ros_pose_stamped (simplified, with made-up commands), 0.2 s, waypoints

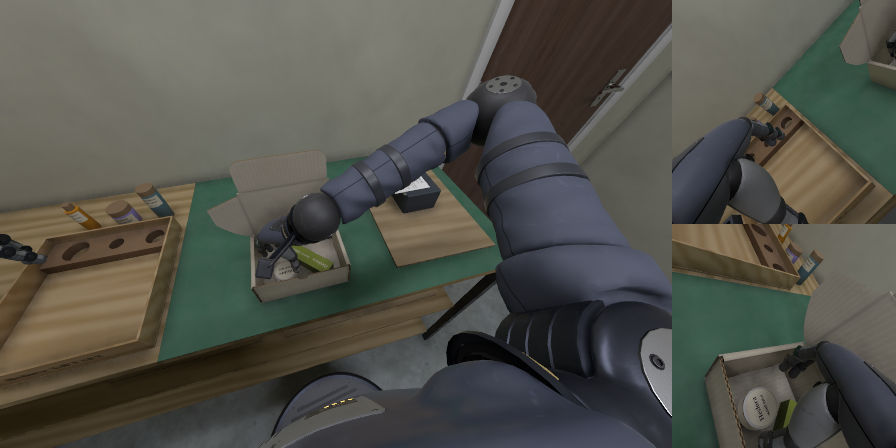R 425 -11 83, 1 1 -100, 81 58 1, 73, tips 15 4 125, 24 92 126, 7 91 125, -10 40 59, -22 40 53. L 399 350 243, 0 0 -100, -94 34 0, 96, tips 15 12 123, 23 -106 124, 6 -106 125, -10 -40 66, -21 -40 59. Base. Camera 122 -28 529, 60 -24 -76, -37 -93 0
right_pose: {position: {x: 0.4251, y: -0.0107, z: 0.0825}, orientation: {x: 0.457, y: 0.890, z: 0.005, w: 0.002}}
right_gripper: {position: 0.0725}
right_thumb: {thumb_x: 0.0147, thumb_y: 0.0037, thumb_z: 0.1245}
right_index: {index_x: 0.0242, index_y: 0.0915, index_z: 0.1257}
right_middle: {middle_x: 0.0067, middle_y: 0.0909, middle_z: 0.1254}
right_ring: {ring_x: -0.0098, ring_y: 0.0400, ring_z: 0.0587}
right_little: {little_x: -0.0215, little_y: 0.0395, little_z: 0.0529}
left_pose: {position: {x: 0.3995, y: 0.3497, z: 0.2428}, orientation: {x: 0.575, y: -0.818, z: -0.001, w: 0.000}}
left_gripper: {position: 0.0960}
left_thumb: {thumb_x: 0.0151, thumb_y: 0.0123, thumb_z: 0.1230}
left_index: {index_x: 0.0232, index_y: -0.1056, index_z: 0.1243}
left_middle: {middle_x: 0.0059, middle_y: -0.1062, middle_z: 0.1253}
left_ring: {ring_x: -0.0096, ring_y: -0.0399, ring_z: 0.0665}
left_little: {little_x: -0.0208, little_y: -0.0395, little_z: 0.0593}
base: {forward: 0.0000, left: 0.0000, turn_left: 0.000}

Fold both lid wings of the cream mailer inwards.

right_pose: {position: {x: 0.4267, y: -0.0014, z: 0.1218}, orientation: {x: 0.445, y: 0.895, z: 0.002, w: 0.011}}
right_gripper: {position: 0.0762}
right_thumb: {thumb_x: 0.0148, thumb_y: 0.0010, thumb_z: 0.1244}
right_index: {index_x: 0.0242, index_y: 0.0921, index_z: 0.1256}
right_middle: {middle_x: 0.0066, middle_y: 0.0917, middle_z: 0.1254}
right_ring: {ring_x: -0.0100, ring_y: 0.0398, ring_z: 0.0626}
right_little: {little_x: -0.0209, little_y: 0.0394, little_z: 0.0560}
left_pose: {position: {x: 0.3993, y: 0.3496, z: 0.2426}, orientation: {x: 0.575, y: -0.818, z: -0.001, w: 0.000}}
left_thumb: {thumb_x: 0.0151, thumb_y: 0.0120, thumb_z: 0.1231}
left_index: {index_x: 0.0226, index_y: -0.1057, index_z: 0.1242}
left_middle: {middle_x: 0.0055, middle_y: -0.1062, middle_z: 0.1253}
left_ring: {ring_x: -0.0097, ring_y: -0.0398, ring_z: 0.0663}
left_little: {little_x: -0.0206, little_y: -0.0395, little_z: 0.0593}
